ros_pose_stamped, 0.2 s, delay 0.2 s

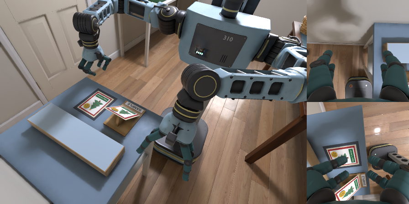R 361 -447 130, 0 0 -100, -98 21 0, 38, tips 19 -28 112, 19 27 111, -19 28 112, -19 -27 112. L 611 4 202, 45 -2 -89, -4 -100 0, 112, tips 19 66 131, 19 -66 131, -19 -66 131, -19 67 131. Base. Camera 784 18 605, -62 -24 -75, -45 89 9
right_pose: {position: {x: 0.3609, y: -0.4474, z: 0.1301}, orientation: {x: 0.630, y: -0.777, z: 0.000, w: 0.002}}
right_gripper: {position: 0.0384}
right_thumb: {thumb_x: 0.0186, thumb_y: -0.0276, thumb_z: 0.1119}
right_index: {index_x: 0.0186, index_y: 0.0270, index_z: 0.1115}
right_middle: {middle_x: -0.0186, middle_y: 0.0277, middle_z: 0.1120}
right_ring: {ring_x: -0.0186, ring_y: -0.0274, ring_z: 0.1117}
left_pose: {position: {x: 0.6108, y: 0.0042, z: 0.2019}, orientation: {x: 0.972, y: -0.018, z: 0.234, w: 0.006}}
left_gripper: {position: 0.1117}
left_thumb: {thumb_x: 0.0187, thumb_y: 0.0663, thumb_z: 0.1310}
left_index: {index_x: 0.0186, index_y: -0.0661, index_z: 0.1310}
left_middle: {middle_x: -0.0186, middle_y: -0.0661, middle_z: 0.1310}
left_ring: {ring_x: -0.0186, ring_y: 0.0665, ring_z: 0.1310}
base: {forward: 0.0000, left: 0.0000, turn_left: 0.000}

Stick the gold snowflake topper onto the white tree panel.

finished: true
